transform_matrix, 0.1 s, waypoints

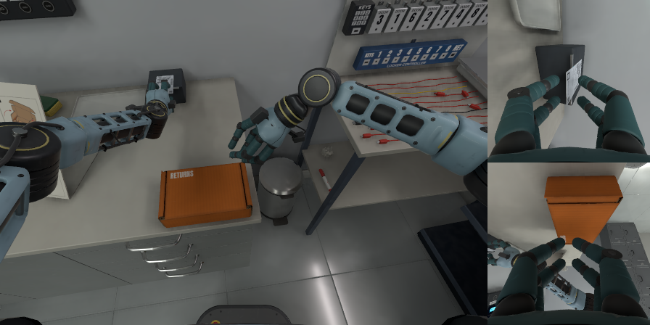R 464 7 1056, -9 66 -75, -99 -13 0, 9, tips 19 -13 131, 19 13 131, -19 13 131, -19 -13 131. L 773 264 975, 93 13 -34, 33 4 94, 26, tips 18 21 131, 19 -21 131, -19 -21 131, -19 21 131. Base. Head 0 55. Camera 128 0 1492, 57 0 -82, 0 -100 0
right matrix: 0.097 -0.992 -0.085 0.464 -0.739 -0.129 0.661 0.007 -0.667 -0.001 -0.745 1.056; gripper: 0.009; thumb: 0.019 -0.013 0.131; index: 0.019 0.013 0.131; middle: -0.019 0.013 0.131; ring: -0.019 -0.013 0.131
left matrix: -0.134 0.334 0.933 0.773 0.991 0.042 0.127 0.264 0.003 0.942 -0.336 0.975; gripper: 0.026; thumb: 0.018 0.021 0.131; index: 0.019 -0.021 0.131; middle: -0.019 -0.021 0.131; ring: -0.019 0.021 0.131
base: 0.000 0.000 0.000
head: -0.004 0.955

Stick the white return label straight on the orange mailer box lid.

right matrix: 0.098 -0.992 -0.084 0.463 -0.740 -0.129 0.660 0.008 -0.666 -0.002 -0.746 1.056; thumb: 0.019 -0.012 0.131
left matrix: -0.135 0.336 0.932 0.782 0.991 0.039 0.130 0.265 0.007 0.941 -0.339 0.974; gripper: 0.020; thumb: 0.018 0.017 0.131; index: 0.019 -0.016 0.131; middle: -0.019 -0.016 0.131; ring: -0.019 0.016 0.131
head: -0.001 0.955
